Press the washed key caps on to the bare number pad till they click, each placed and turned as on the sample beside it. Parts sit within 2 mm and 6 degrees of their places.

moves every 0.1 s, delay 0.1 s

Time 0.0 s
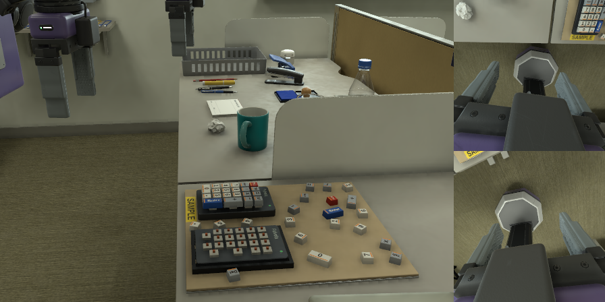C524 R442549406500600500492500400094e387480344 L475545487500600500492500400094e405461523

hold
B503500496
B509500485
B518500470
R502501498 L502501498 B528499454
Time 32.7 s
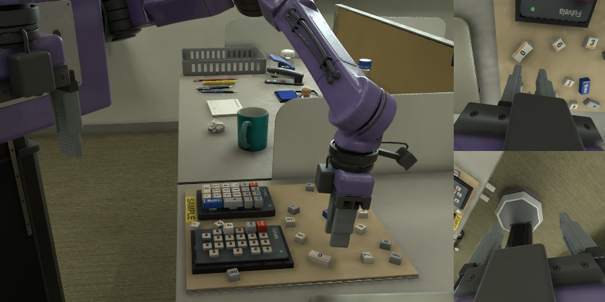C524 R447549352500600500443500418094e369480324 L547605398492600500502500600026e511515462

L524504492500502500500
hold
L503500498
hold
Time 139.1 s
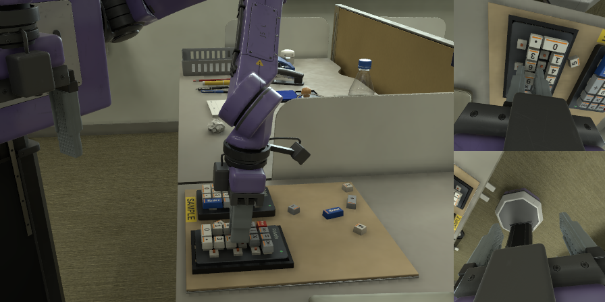C524 R447549351500600500443500418094e369480324 L503604400492600499490500599017e509501469

L500506500
hold
L500501500499500500505
hold
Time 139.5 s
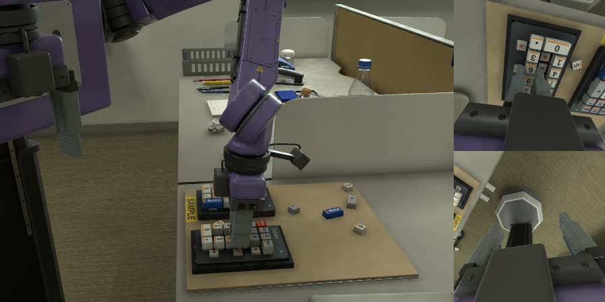C524 R447549351500600500443500418094e369480324 L503605400492600499489500599022e509501469

L500499500500500499500
L500495500501500496500
L500491500501500492500
L500491500501500493500
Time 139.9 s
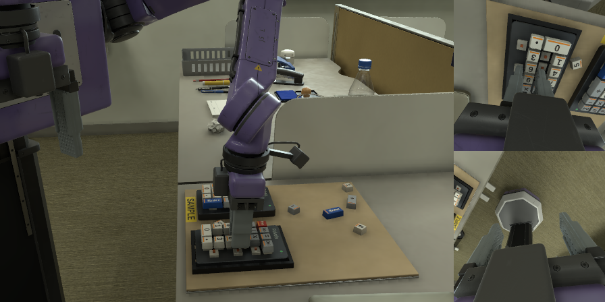C524 R447549351500600500443500418094e369480324 L503604400496600499489500599022e508499468

hold
hold
hold
hold
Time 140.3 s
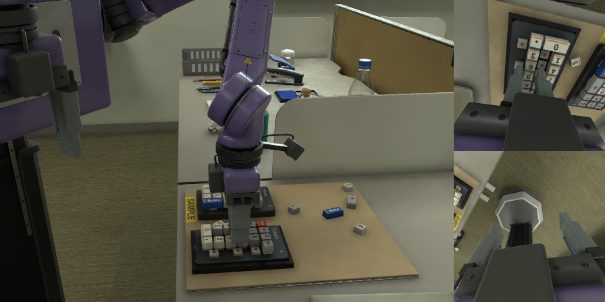C524 R447549351500600500443500418094e369480324 L503603400500600500489500599022e507497467

hold
L500499500500500499485
hold
hold
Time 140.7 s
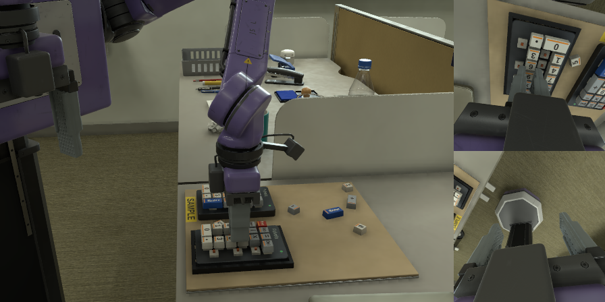C524 R447549351500600500443500418094e369480324 L503603400500600500489500599004e507497467

hold
L499502500
L499504500
L499506500e503507500
L500506500e503507500
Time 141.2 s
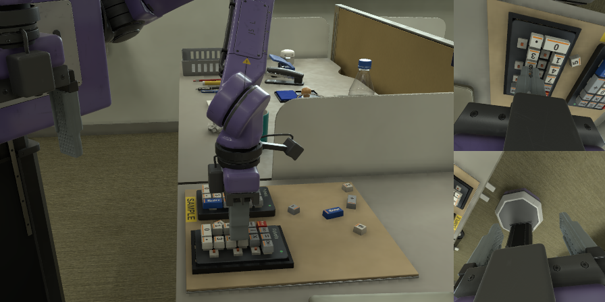C524 R447549351500600500443500418094e369480324 L503603400500600500489500599004e507497467

L500507500e503507500
L500510500e502506498
Le502507497
L501510500
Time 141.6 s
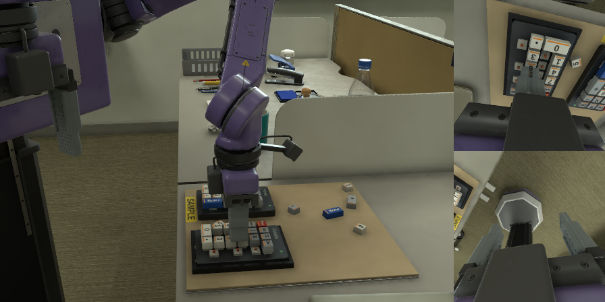C524 R447549352500600500443500418094e369480324 L503604400501600500489500599004e508498467

hold
hold
hold
L500501500500500501500
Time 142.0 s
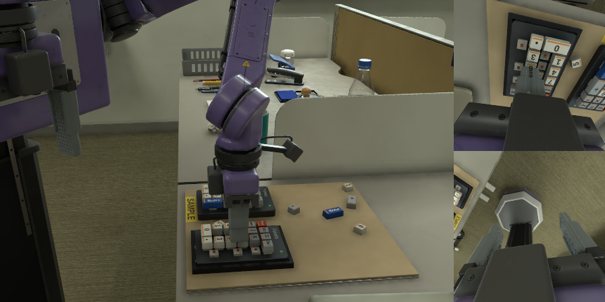C524 R447549352500600500443500418094e369480324 L503604400501600500489500599004e508499467

L502493501500498501500
L509490506500489501500
L518489513500476501540
L529493522499459501540
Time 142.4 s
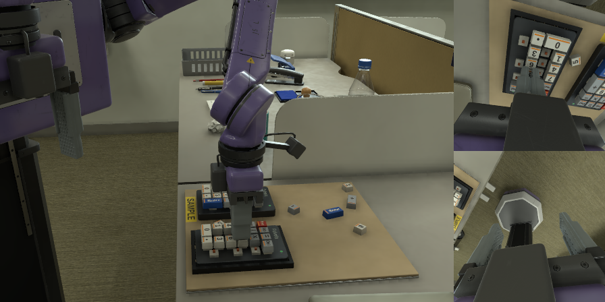C524 R447549351500600500443500418094e369480324 L505601401499600500479500598004e508497469

L540497529499445502540
L548500534499436502511e498490525
L551501536499431501500e498491523
L551502536499430501500
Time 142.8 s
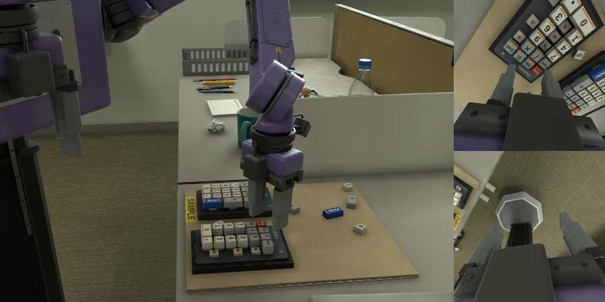C524 R447549351500600500443500418094e369480324 L520601411498600498422500563045e507493477

L551503536498429500500
L551505537498429500500
L552507537499429499500e498496505
L552507537499430499500
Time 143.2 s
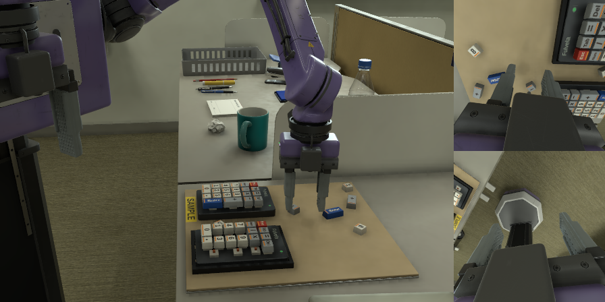C524 R447549351500600500443500418094e369480324 L537602423501600495401500485045e506491481

L551507536499430499500
L549507535499433499500
L545506532499438498500
L537504526499449498500
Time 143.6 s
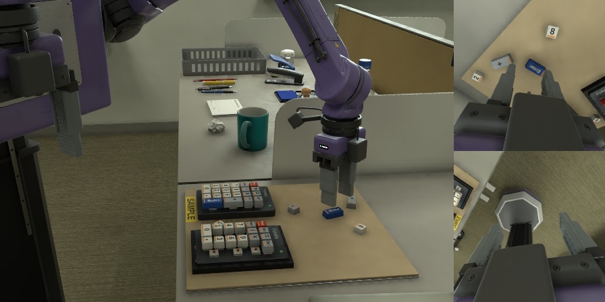C524 R447549352500600500443500418094e369480324 L554605435505600496441500420045e507492479

L528503519499462498500
L516502512500477499500
L508501506
hold
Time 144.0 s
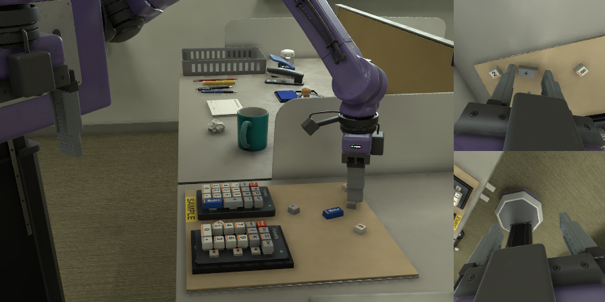C524 R447549352500600500443500418094e369480324 L561606440507600498472500404045e507493476

hold
hold
L498509500500500500500
L497517499
L497520499
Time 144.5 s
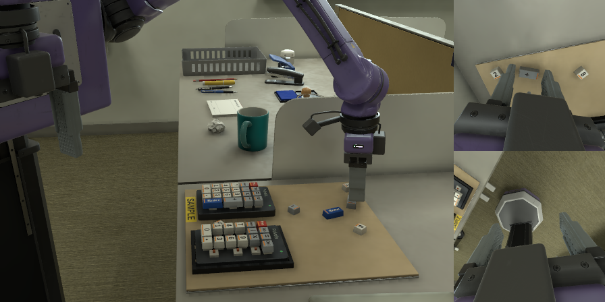C524 R447549351500600500443500418094e369480324 L561607440508600498472500404045e508494476

L498516499
hold
L500503500500500500489
hold
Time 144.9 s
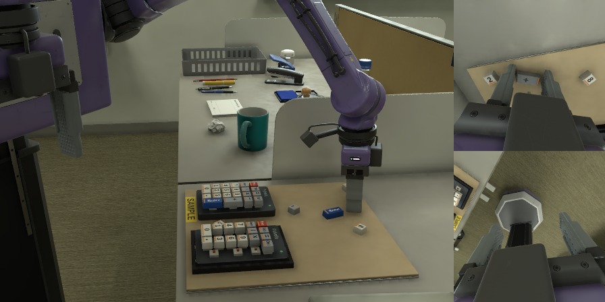C524 R447549351500600500443500418094e369480324 L560612440507600498472500404040e508496474

L500499500
L500490500e498494507
L498479499e494486509
L491470492500505499500e490479508
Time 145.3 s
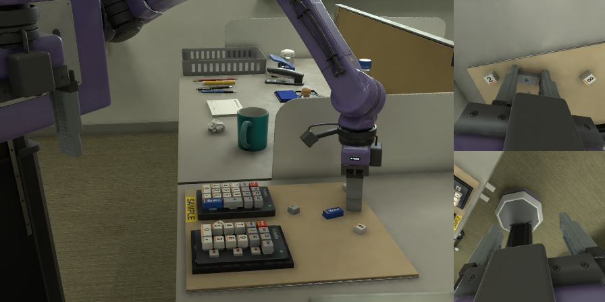C524 R447549351500600500443500418094e369480324 L560610440507600498472500404036e508495476

L479470484500512500500e487475503
L465477471500522500500e487476497
L453485462500528500500e487479491
L445493455500533500500e488484486
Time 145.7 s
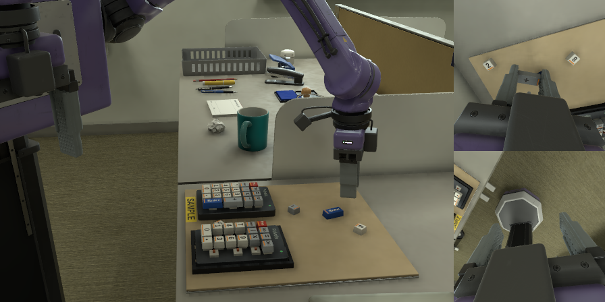C524 R447549352500600500443500418094e369480324 L553601434507600497458500409036e504487476

L441498452500535500500e490488482
L440500451500536501500
L440500450500536501500
L440500451500536501500
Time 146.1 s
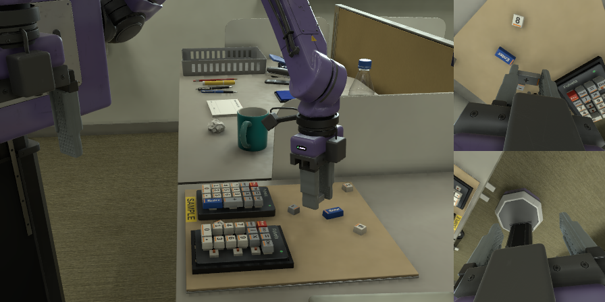C524 R447549351500600500443500418094e369480324 L533600418506600494426500433036e500483469

L440500451500536500500
L442500453500534500500e493503474
L446501457500532501500e494505476
L456502465500526501500e496507480
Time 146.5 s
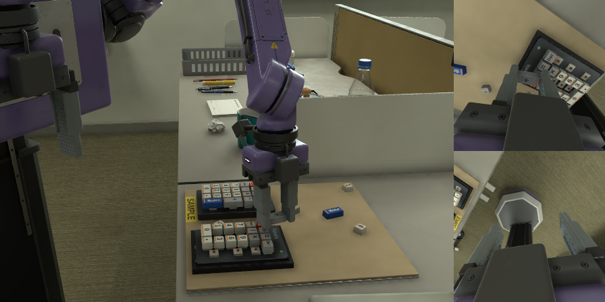C524 R447549351500600500443500418094e369480324 L513600402503600493405501468036e497483460

L468502474500520501500
L481501484500512500500
hold
hold
